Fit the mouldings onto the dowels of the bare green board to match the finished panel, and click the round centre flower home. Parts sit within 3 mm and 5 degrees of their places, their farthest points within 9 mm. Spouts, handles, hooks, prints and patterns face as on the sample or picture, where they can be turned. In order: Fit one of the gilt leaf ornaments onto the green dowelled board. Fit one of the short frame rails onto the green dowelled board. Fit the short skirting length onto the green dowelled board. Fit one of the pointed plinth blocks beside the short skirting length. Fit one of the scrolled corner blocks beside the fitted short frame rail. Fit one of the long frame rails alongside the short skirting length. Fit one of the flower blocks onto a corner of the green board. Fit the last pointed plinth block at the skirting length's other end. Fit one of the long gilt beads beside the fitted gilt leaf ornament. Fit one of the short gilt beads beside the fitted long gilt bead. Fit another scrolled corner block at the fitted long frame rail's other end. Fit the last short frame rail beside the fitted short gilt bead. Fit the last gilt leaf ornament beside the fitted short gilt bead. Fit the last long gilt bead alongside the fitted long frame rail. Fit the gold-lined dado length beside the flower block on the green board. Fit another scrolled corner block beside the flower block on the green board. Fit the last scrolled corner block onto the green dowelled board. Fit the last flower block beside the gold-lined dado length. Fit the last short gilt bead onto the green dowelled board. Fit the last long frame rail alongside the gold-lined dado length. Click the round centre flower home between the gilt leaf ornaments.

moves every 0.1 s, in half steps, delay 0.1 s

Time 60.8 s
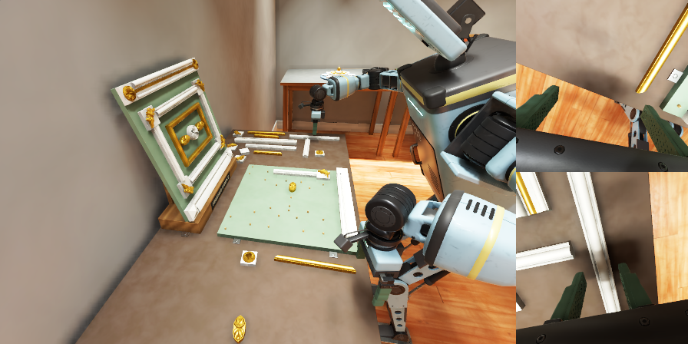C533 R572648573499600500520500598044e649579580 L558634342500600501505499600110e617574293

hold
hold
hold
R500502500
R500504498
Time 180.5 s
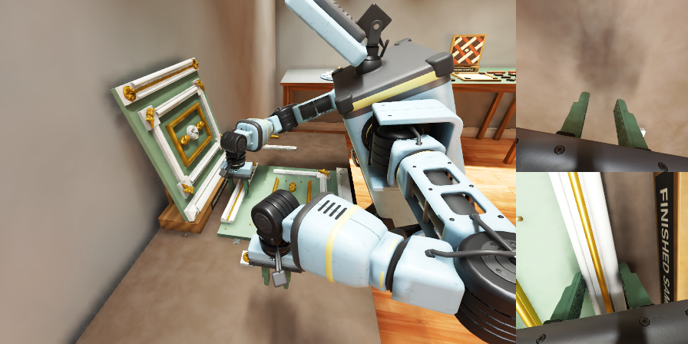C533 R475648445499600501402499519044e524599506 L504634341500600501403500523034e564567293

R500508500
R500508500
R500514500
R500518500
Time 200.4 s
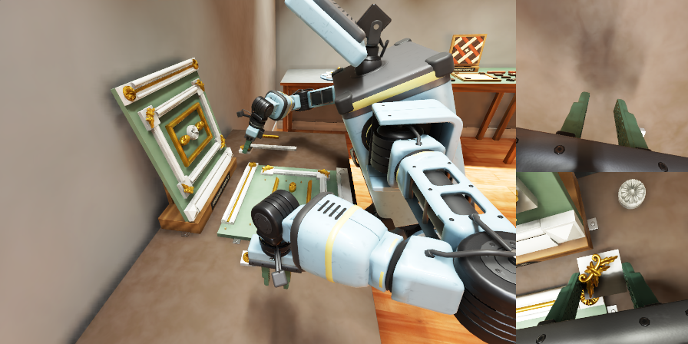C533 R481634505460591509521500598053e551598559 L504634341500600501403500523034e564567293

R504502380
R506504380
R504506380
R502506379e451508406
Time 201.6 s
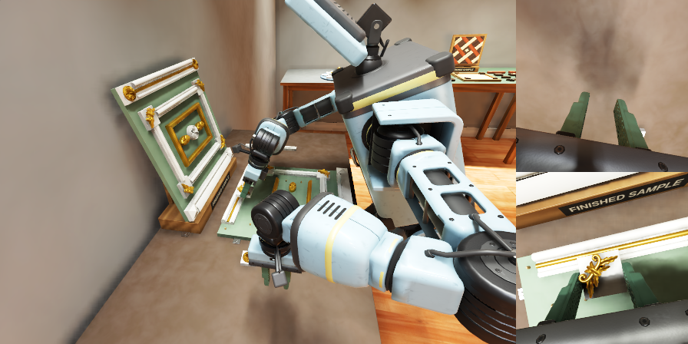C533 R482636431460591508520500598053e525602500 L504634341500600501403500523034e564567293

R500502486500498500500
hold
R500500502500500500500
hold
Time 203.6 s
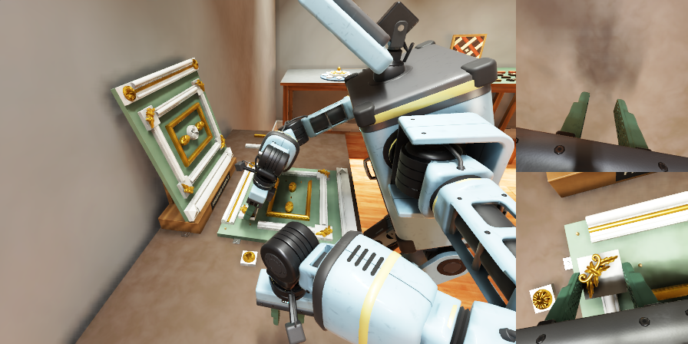C533 R486637405460591507519501598053e530602474 L509634319500600501403500524034e568567271

hold
R500514500
R502530500
R502534500
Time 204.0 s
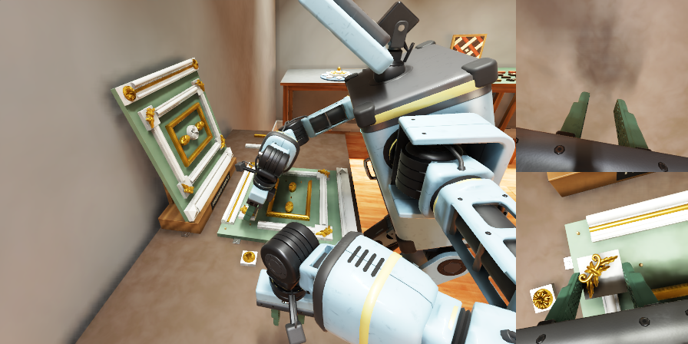C533 R486637404460591507519501598053e530602474 L509634319500600501403500524034e568567271

R500526500
R500514500
hold
R500500500
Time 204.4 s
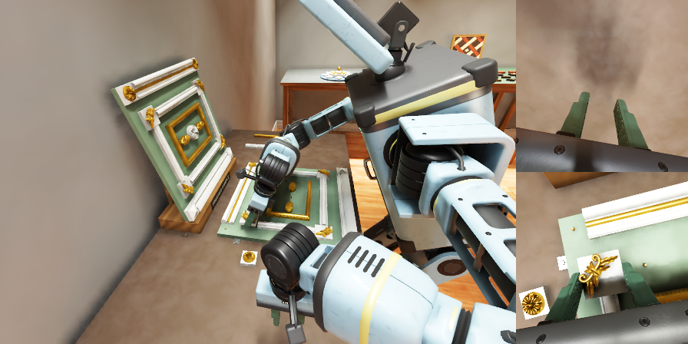C533 R486643404460591507519501598053e531605474 L509634319500600501403500524034e568567271

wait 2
R500504500
R500510500500500502500
R500512500
R500512500
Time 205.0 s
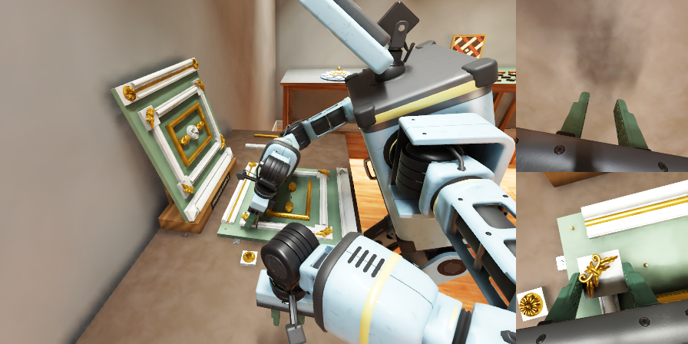C533 R486645404459591507519501598053e531605474 L509634319500600501403500524034e568567271

R500510500
R502508500
R502506500
R502508500
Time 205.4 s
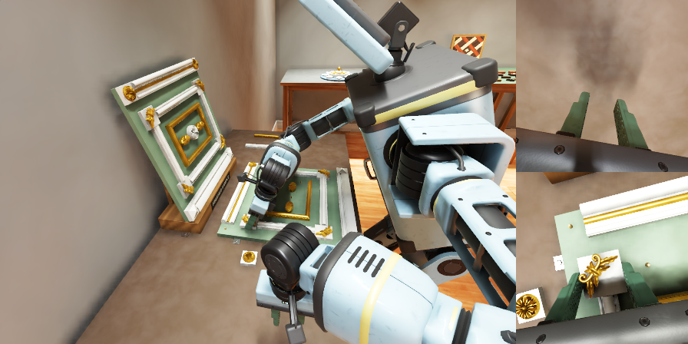C533 R487647404459591507519501598053e532606474 L509634319500600501403500524034e568567271

R502508500
R500510500
R500510500
R500514500
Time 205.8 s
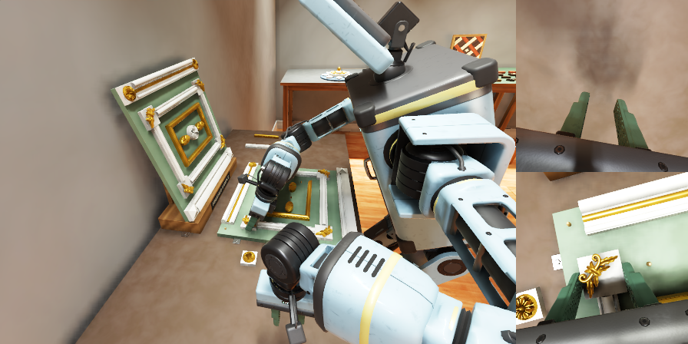C533 R487648404459591507519501598053e532607474 L509634319500600501403500524034e568567271

R500518500
R500518500
hold
hold
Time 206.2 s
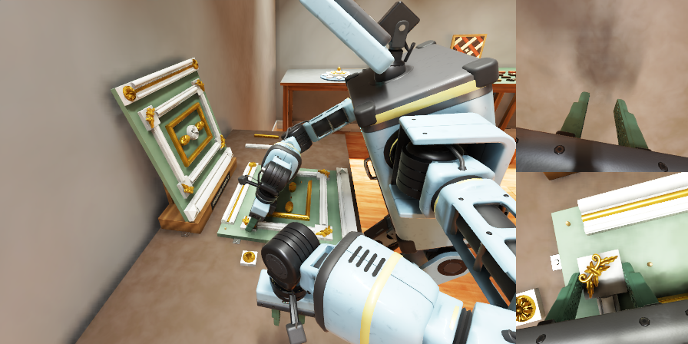C533 R487649404458591508519500598053e533608474 L509634319500600501403500524034e568567271

R500508500
R500502500500500500519
R500500500
hold
hold
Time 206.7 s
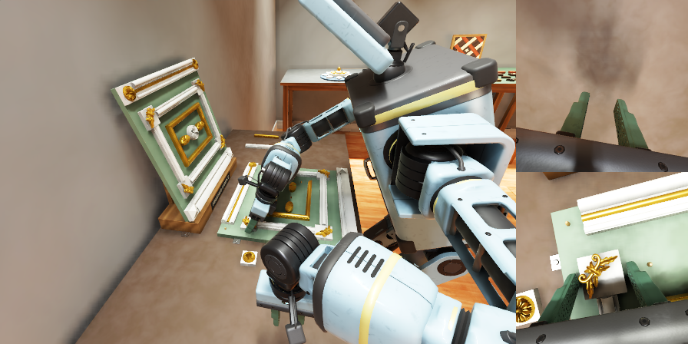C533 R487649404458591508519500598064e533608474 L509634319500600501403500524034e568567271

R500498500
R500490500
R500478500 L498500502500500500529
R500466500e490480503 L494500515
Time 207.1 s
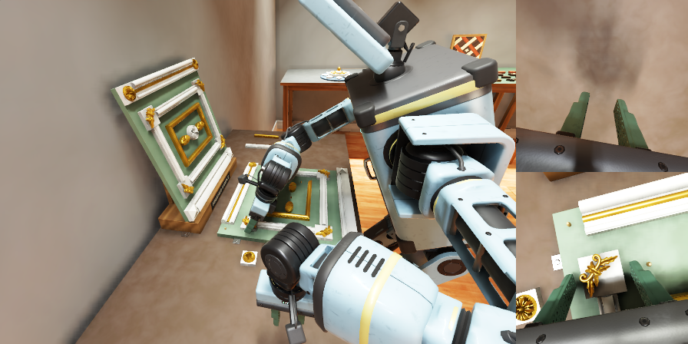C533 R487647404459591508519500598072e533607474 L509634319500600501403500524034e568567271

R500460502 L486500532500498500500
R508458515 L475502552500496500500
R516460532499500496500 L463504570500494500500
R527470555497500494500e499496557 L455506587500494500500
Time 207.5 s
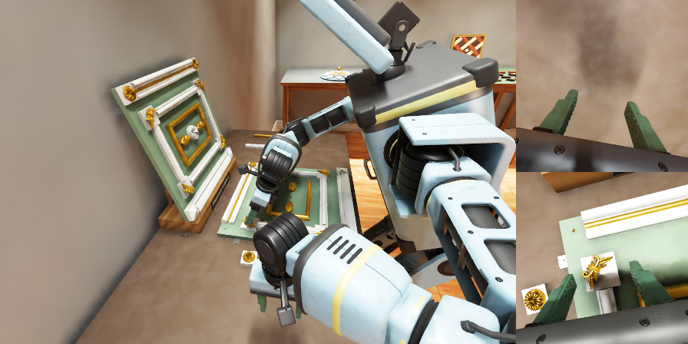C533 R488640405458591508519500598072e531604475 L506634325500600501403500522063e561568272

R538482574497500494500e497480583 L450510597500492500500
R548488590499500492500e496452607 L454514593500492500500
R556486601499500490500e505444616 L460514578500494500500
R561486607499500490500e518448621 L471512556
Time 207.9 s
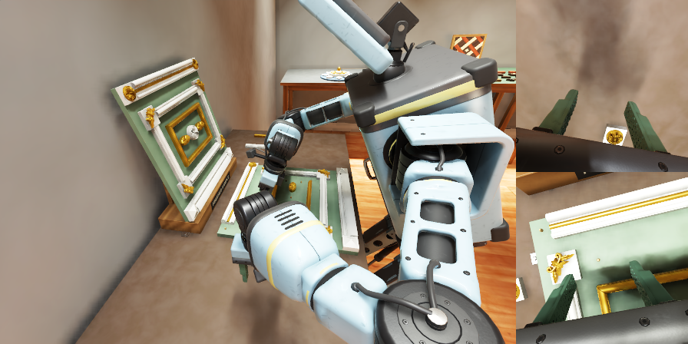C533 R497635424463593506519501598072e530599492 L494637347501600501401500516063e538571280

R561490609496500488500e534460619 L481508539500498500500
R561492609498500488500e551478612 L490504519
R561492609498500488500e565488606
R561496607498500488500e575490605
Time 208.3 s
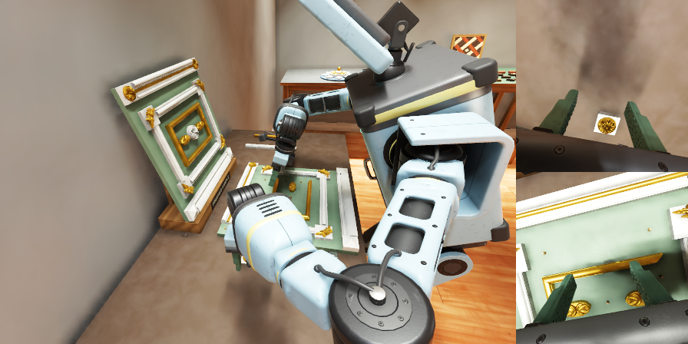C533 R508633444470595505519501598072e537590518 L491638354501600501401501515063e528572287

R561498607499500490500e586486601
R559498611499500490500
R559498611498500488500
R561500609498500488500
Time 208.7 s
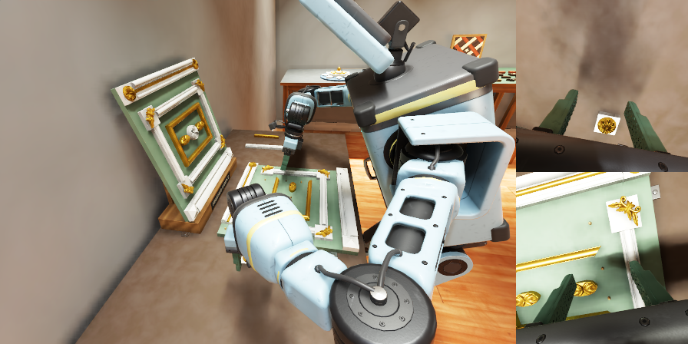C533 R523632471478597503518501598072e556587540 L491638354501600501401501515063e528572287

R561500607499500490500
R561502607499498490500
R561502609498498488500
R561504611498500488500
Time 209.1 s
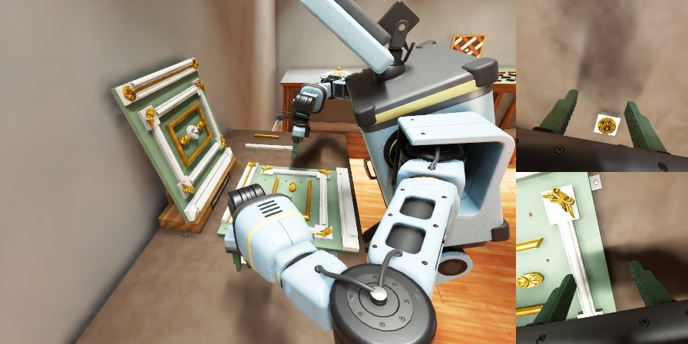C533 R535632494486599502517501598072e584581556 L491638354501600501401501515063e528572287

R559504611499502490500
R561506609499500490500
R560506605499500490500
R555506596499500490500
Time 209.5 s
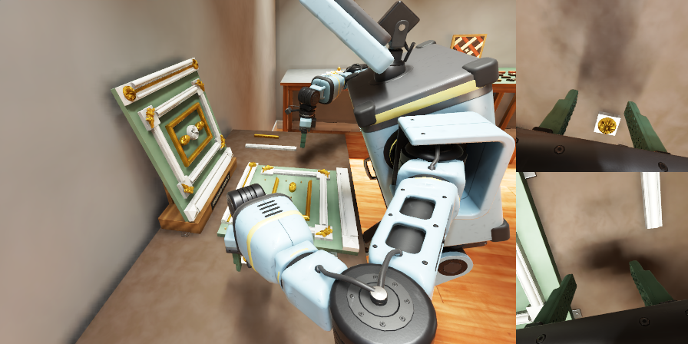C533 R548634518493600500518501598072e614570559 L491638354501600501401501515063e528572287

R545506583499500492500
R534504562499500494500
R524502541e529492490
R511502521
